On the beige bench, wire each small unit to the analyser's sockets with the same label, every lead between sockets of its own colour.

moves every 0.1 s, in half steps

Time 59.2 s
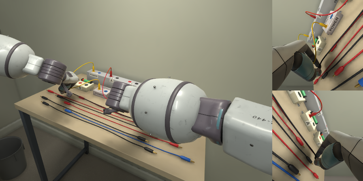C529 R533609373554583487540488591000t519548653i525573655m509554584e565534274 L415607429455584530462512408000t521453651i525428654m509444578e321534373

R474444446515502550500m500500496e546504390 L485444441476498454500
R479442461519502553500t504516494m500500496 L495438454475498452500
R487438486519502553500 L510438472472498451500t502488497e427512462
R497436512517502554500m500501498 L526436495471498449500t502488496e450506471
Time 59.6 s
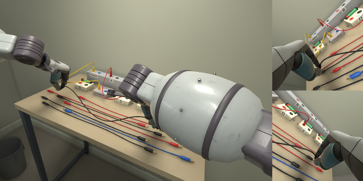C529 R528597367520598499544492589000t519549653i525573655m509554580e574536252 L416595420487598513466508406000t521453652i524428654m509444578e302536365

R503432538517500554500 L545432518473498448500
R510432559519500553500 L561434535474498450500
R517434580519502553500e504512494 L575436548475498452500
R519442594517502549500e499510518 L585442559476500454500e536506523
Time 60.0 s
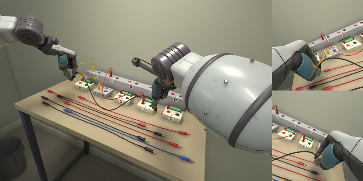C529 R528583381483598510547499588000t519549653i525573655m509555579e576539246 L431581426521598495469502405000t521453652i524428654m509444578e301537364

R521450602517502545500e494512535 L592450567479500457500e551506532
R520458607516502541500e492514547 L597458567482498460500e561506535
R520468605514500537500e489518555 L599470562482498464500e571512539
R515478598514500531500e488520558 L598478555486498467500e570516535
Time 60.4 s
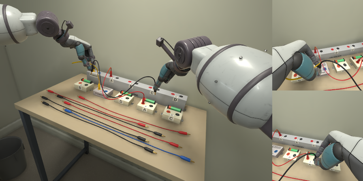C529 R531575402457588519547504588000t519549653i525573655m509555579e574541256 L452572438545587482469496405000t520453652i524427654m509444578e314538371

R508488584511502526500e487522551 L586488543489498474500
R502494565510502522500e490518537 L569496529491498480500
R498500540508502514500 L550498515495498485500
R497502523506502508500 L533500505497498488500t502489497
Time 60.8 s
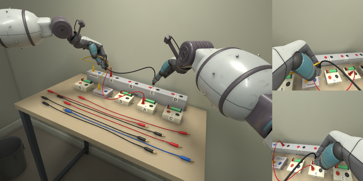C529 R531574414446581524547506588000t519549653i525573655m509555579e571545265 L466571443556580477469495405000t520453652i524427654m509444578e325542377

Rt504515495i501486495m500501499 L515500500t502491497i502511496
Rt504510497i501490497 Lt502496499i501506498
Rt504507498i501493498 Lt502496499i501505499
Ri501493498
